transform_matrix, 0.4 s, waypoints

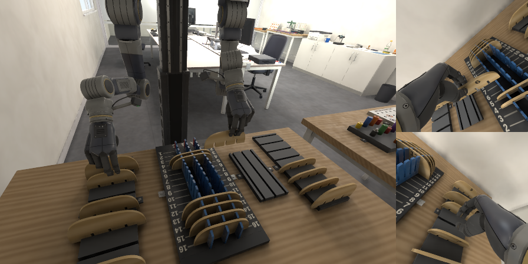R 447 -307 106, 8 0 -100, 100 -5 8, 14, tips 15 33 124, 24 61 126, 6 61 125, -10 40 66, -22 39 59. L 446 82 171, 5 0 -100, -100 5 -5, 1, tips 15 -39 124, 24 -54 126, 6 -54 125, -10 -43 55, -22 -42 51. Base. Camera 877 -217 517, -76 30 -58, 33 94 6
right matrix: 0.049 0.995 0.083 0.447 0.999 -0.049 0.004 -0.307 0.008 0.083 -0.997 0.106; gripper: 0.014; thumb: 0.015 0.033 0.124; index: 0.024 0.061 0.126; middle: 0.006 0.061 0.125; ring: -0.010 0.040 0.066; little: -0.022 0.039 0.059
left matrix: -0.053 -0.997 0.053 0.446 -0.999 0.053 0.005 0.082 -0.008 -0.053 -0.999 0.171; gripper: 0.001; thumb: 0.015 -0.039 0.124; index: 0.024 -0.054 0.126; middle: 0.006 -0.054 0.125; ring: -0.010 -0.043 0.055; little: -0.022 -0.042 0.051
base: 0.000 0.000 0.000

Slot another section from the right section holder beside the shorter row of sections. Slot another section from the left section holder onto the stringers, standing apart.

right matrix: 0.049 0.998 0.049 0.407 0.999 -0.049 0.004 -0.347 0.006 0.049 -0.999 0.101; gripper: 0.013; little: -0.021 0.039 0.059
left matrix: -0.054 -0.997 0.052 0.436 -0.999 0.054 0.001 -0.006 -0.003 -0.051 -0.999 0.155; gripper: 0.000; thumb: 0.017 -0.055 0.118; index: 0.022 -0.045 0.123; middle: 0.005 -0.046 0.121; ring: -0.010 -0.044 0.055
